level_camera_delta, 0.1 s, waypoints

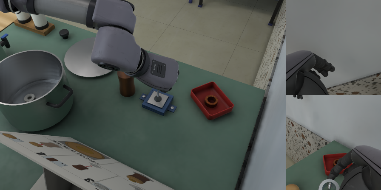R 36 518 485, -2 89 46, 99 7 -10, 21, tips 14 20 124, 22 66 125, 5 45 63, -12 43 56, -28 40 51. L 339 440 750, 0 100 0, -99 0 15, 96, tips 15 12 123, 26 -105 124, 5 -106 125, -16 -106 122, -40 -102 103. Base. Camera 644, -2 78 63, 100 2 0

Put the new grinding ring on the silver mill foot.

R500560500499501500485t503516497i499484495m500499502r500499501l500500500 L500500500 B500500500
